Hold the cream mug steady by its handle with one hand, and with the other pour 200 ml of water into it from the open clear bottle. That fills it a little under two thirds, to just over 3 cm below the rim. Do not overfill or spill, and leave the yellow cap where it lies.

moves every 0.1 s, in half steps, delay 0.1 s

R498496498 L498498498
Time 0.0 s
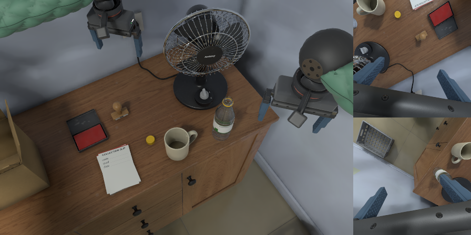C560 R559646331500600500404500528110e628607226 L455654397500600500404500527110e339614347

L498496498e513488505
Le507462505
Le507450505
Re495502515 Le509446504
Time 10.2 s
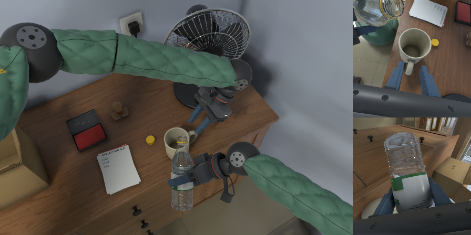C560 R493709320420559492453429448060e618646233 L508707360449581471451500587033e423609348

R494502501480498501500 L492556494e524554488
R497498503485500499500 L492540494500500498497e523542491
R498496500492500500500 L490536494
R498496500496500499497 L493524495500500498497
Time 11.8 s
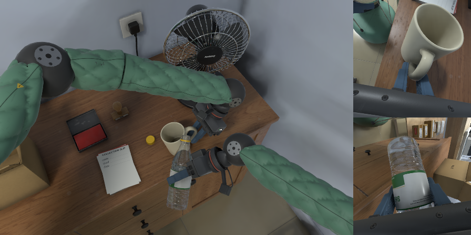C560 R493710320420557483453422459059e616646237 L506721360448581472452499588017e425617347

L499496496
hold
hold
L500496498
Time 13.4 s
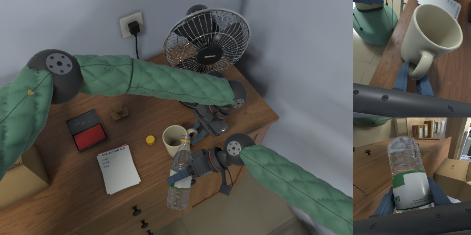C560 R493710320420557483453422459059e616646237 L505723359442574466441490580016e430621344

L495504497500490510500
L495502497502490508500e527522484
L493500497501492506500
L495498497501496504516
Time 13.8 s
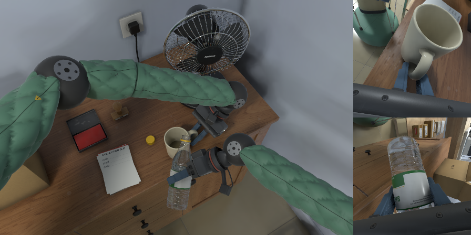C560 R493710320420557483453422459059e616646237 L505725359439570462436484575016e433623343

L498498498
L500496500
L500494500
R494494499498502500500 L500494500
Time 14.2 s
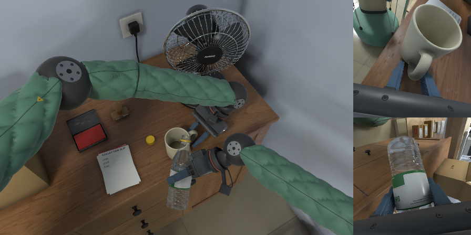C560 R493710320420557483453422459059e616646237 L505725359439569462435484574032e433623343

R490494500 L500494500499502496500
R488494501496504501500 L500494498499504494500
R484492502494506501500 L500492498500508490500
R478492501494506501500 L500490500499514486500
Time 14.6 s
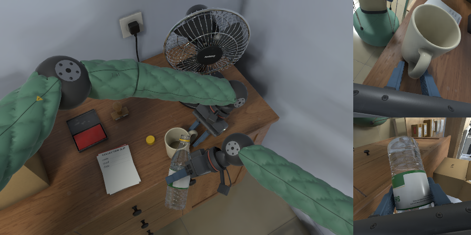C560 R491709321419557484452421461059e616647238 L506724359440571463436486576032e432622343

R476492501495506503500 L500488500498518482500
R476494503495508503500 L500488500496518482500
R478496503494508501500 L502488498496518482500
R476496503494508501500 L502490498496516484497e500498500
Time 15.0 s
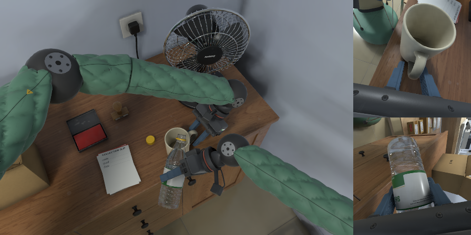C560 R486709322417554486452419467059e614649239 L506722359445577468445495583032e427619346

R478496501494508501500 L498492500499512488500
R478498501494508501500 L498492498500506492500
R482498500494506501500 L498494498499502496497
R484498502496504501500
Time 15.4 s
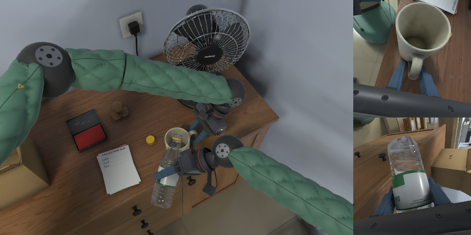C560 R482709322416553488451417473059e613650241 L506721359449581472451500587026e425617347

R490498500 L498498498500500500497
R492498500498502500500
L497496497500500500497
hold
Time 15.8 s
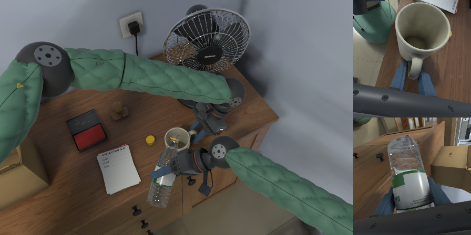C560 R480710323416552489451416476059e613650242 L507721359449581472451500587020e425617347

L498498498500500500497
hold
L498498498500500500497
hold
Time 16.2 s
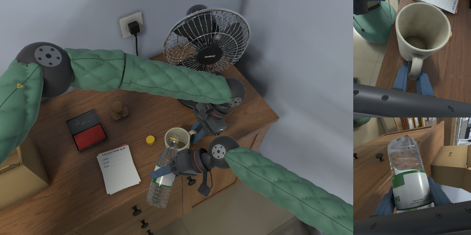C560 R480709323416552489451416476059e613650242 L507721359449581471451500587014e425617346

L498496498500500500497
hold
hold
R500494498496500501500
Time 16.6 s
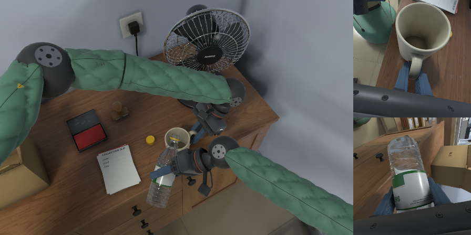C560 R480710323416552489451416476059e613650242 L507721359449581471451500587014e425617346

R501492496493500504500e495504507
R499490494489500505500
R496490493485500505500
R494488493485500505500
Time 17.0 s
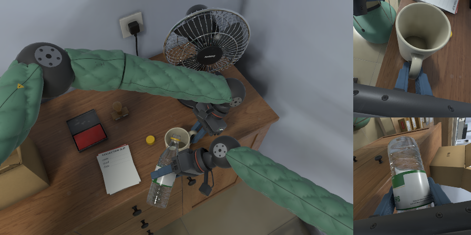C560 R481709322414550485453414481059e613650242 L507721359449581471451500587014e425617347

R497488495485500505500
R497484495483500506500
R496484493483500506500
R497484495485500505500
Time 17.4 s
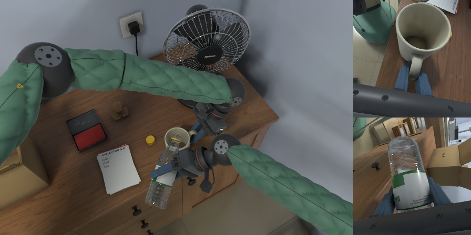C560 R480707321412544480457410492059e612652242 L507721359449581471451500587014e425617347

R497482497484500504500
R498482498486500503500
R498486498489500505500
R497488497491500504500
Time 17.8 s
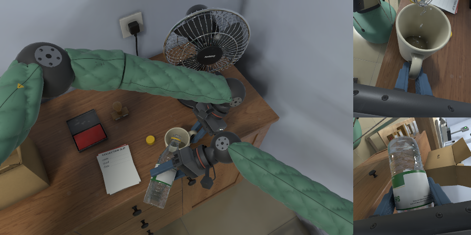C560 R480704320411539475460409501059e611652243 L507721359449581471451500587014e425617347

R497490497492500502500
hold
R498494498496500501500
R498492498
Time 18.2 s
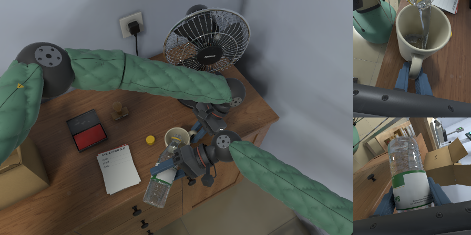C560 R480703320411536474461408505059e611653243 L507721359449581471451500587014e425617347

R498492498498500500500e494500510
R498492498498500500500e494500510
R498492498496500501500e494502510
hold
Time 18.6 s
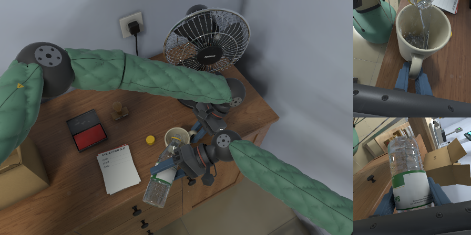C560 R480702320410535473462408507059e611652244 L507721359449581471451500587014e425617347

R498494498498500500500
R498494498
R498494498498500502500
R498494498
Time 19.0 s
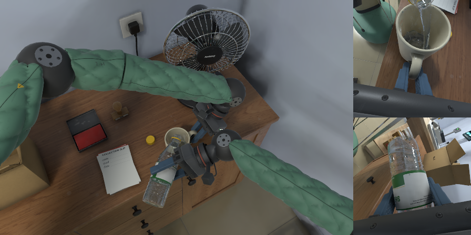C560 R480702320410534472462408509059e611652244 L507721359449581471451500587014e425617346

R498494498498500500500
R498492498496500501500
hold
R498494498498500500500
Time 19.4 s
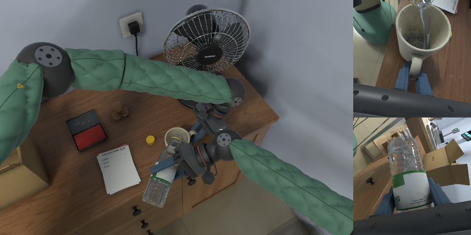C560 R480701320410533472463408511059e611652244 L507721359449581471451500587014e425617347

R498494498498500500500
R498494498
R498494498498500500500
hold
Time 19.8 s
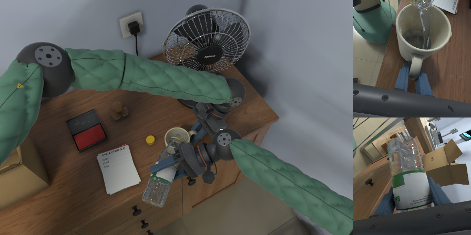C560 R480701320410532472464408512059e611652244 L507721359449581471451500587014e425617347

R498494498498500500500
R498494498496500501500
R498494498
hold
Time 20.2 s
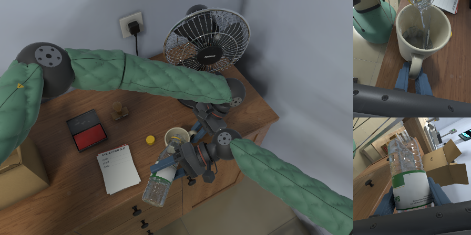C560 R480700320409531471464408514059e611653244 L507721359449581471451500587014e425617347

hold
hold
hold
hold
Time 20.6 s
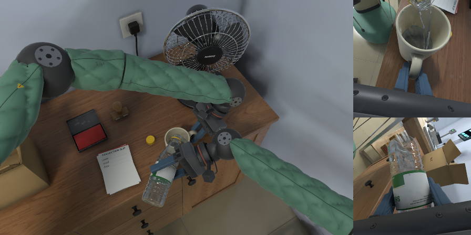C560 R480700320409531471464408514059e611653244 L507721359449581471451500587014e425617346

hold
hold
hold
hold
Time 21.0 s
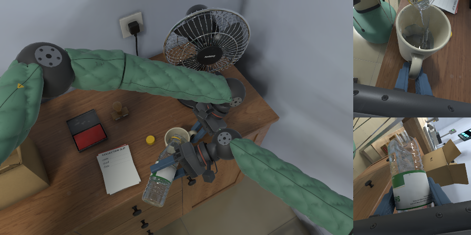C560 R480700320409531471464408514059e611653244 L507721359449581471451500587014e425617346

hold
hold
hold
hold
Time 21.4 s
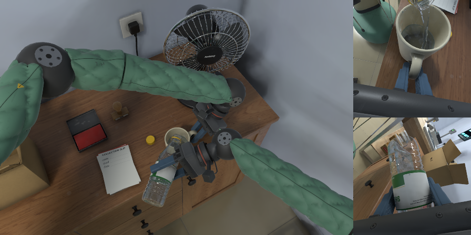C560 R480700320409531471464408514059e611653244 L507721359449581471451500587014e425617346

hold
R498494498498500500500
hold
hold
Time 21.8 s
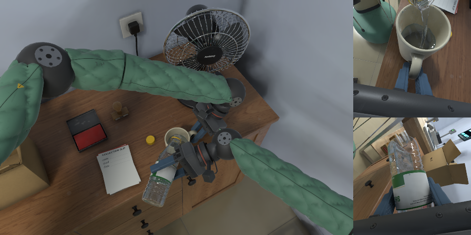C560 R480700320409530471464408514059e611653244 L507721359449581471451500587014e425617346

R498496498
R498496498498500500500
R498494498
hold
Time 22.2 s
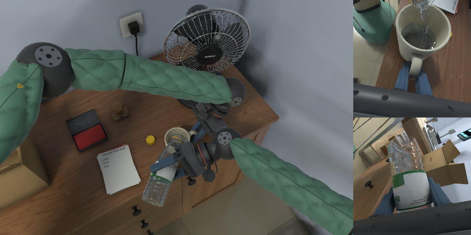C560 R480700320409530470465408515059e611653244 L507721359449581471451500587014e425617346

hold
R498496498498500500500
R498494498
hold
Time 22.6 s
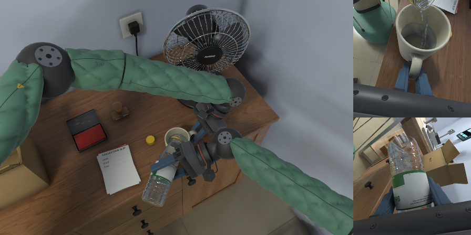C560 R480699320409529470465408516059e610653244 L507721359449581471451500587014e425617346

R498500498502500500500
R498504498505500497500
R498508498511500495500
R498512498515500495500
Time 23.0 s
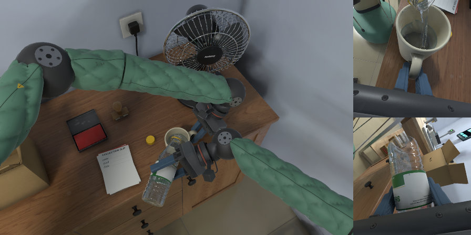C560 R480700320410531471464408514059e611653244 L507721359449581471451500587014e425617346

R498518498519500494500
R498520500523500491500e498500502
R498520502526500490500e499496504
R498516502524500490500e500496502
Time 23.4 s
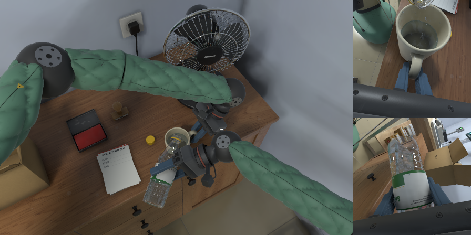C560 R480705321411540476459409500059e611652243 L507721359449581471451500587014e425617346

R501514504525500492500
R501512506525500492500
R501510506521500491500
R501504504517500492500
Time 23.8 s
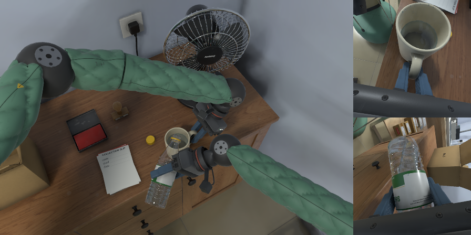C560 R480708322414549484454413483059e612651242 L507721359449581471451500587014e425617346

R500502502511500495500
R498500500508500498500
R498498500504500499500
hold
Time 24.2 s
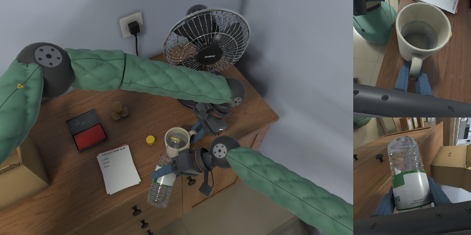C560 R481709323415552488452416476059e613650241 L507721359449581471451500587014e425617346

hold
hold
hold
hold
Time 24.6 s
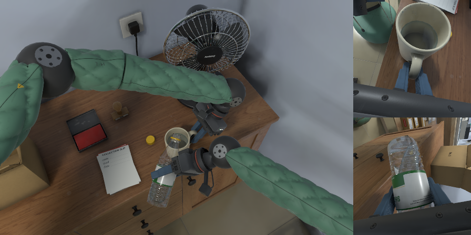C560 R481709323416552488451416476059e613650241 L507721359449581471451500587014e425617346

hold
hold
hold
hold
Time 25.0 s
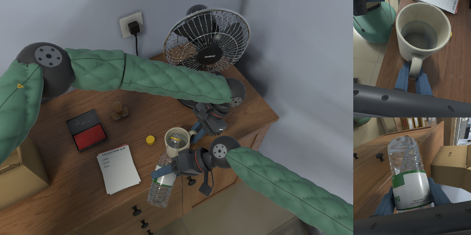C560 R481709323415552488451416476059e613650241 L507721359449581471451500587014e425617346

hold
hold
hold
L498496498502500500536
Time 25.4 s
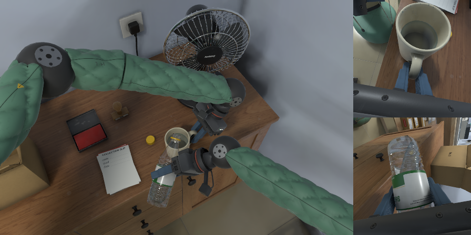C560 R481709323415552488451416476059e613650241 L507721359449581471451500587014e425617346

hold
hold
L498496498
hold
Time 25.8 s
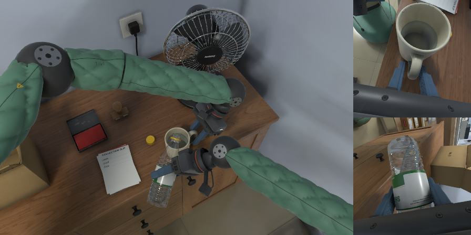C560 R481709323415552488451416476059e613650241 L507721359449581472451500587049e425617347

hold
hold
hold
hold
